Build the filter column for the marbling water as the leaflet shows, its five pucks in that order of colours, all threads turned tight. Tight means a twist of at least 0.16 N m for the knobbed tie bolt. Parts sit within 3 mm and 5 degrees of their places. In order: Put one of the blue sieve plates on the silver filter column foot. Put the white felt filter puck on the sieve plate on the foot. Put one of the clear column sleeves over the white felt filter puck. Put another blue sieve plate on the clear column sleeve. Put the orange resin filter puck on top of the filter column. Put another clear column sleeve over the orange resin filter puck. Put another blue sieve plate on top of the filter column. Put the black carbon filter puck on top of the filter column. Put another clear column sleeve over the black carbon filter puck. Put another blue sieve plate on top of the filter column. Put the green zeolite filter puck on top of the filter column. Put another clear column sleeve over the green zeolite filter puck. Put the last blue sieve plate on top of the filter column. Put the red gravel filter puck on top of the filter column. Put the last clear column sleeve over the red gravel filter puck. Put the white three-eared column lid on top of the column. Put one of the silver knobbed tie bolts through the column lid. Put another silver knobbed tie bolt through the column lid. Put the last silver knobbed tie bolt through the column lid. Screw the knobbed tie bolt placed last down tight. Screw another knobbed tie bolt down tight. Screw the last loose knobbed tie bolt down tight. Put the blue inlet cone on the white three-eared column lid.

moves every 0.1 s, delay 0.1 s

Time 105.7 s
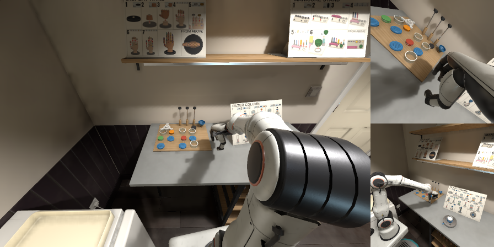C536 R544644395500600502475498597037t522526667i522607668m509562605r486557594l469555585e536537272

R443499512500493501500
R442498512501493501500
R443498512501493502500
R443499512501493502500
R446500511501493501500
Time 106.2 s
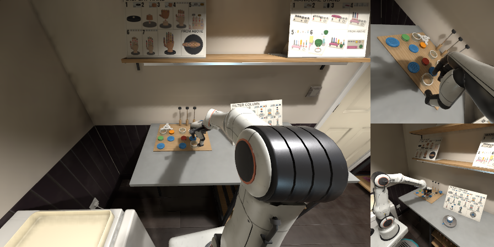C536 R512644402500600502462499593037t522526667i522607668m509562605r486557594l469555585e533537278

R453501510501494502500
R464503507501496502500
R476505505501497502500
R489503502
R497501501
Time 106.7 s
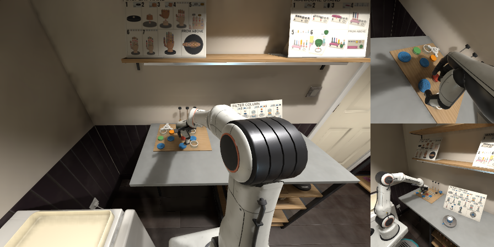C536 R495646406499600502456498590037t522526667i522607668m509562605r486557594l469555585e530539284

R500499500
R501499500500500500500
R501499499
hold
hold
hold
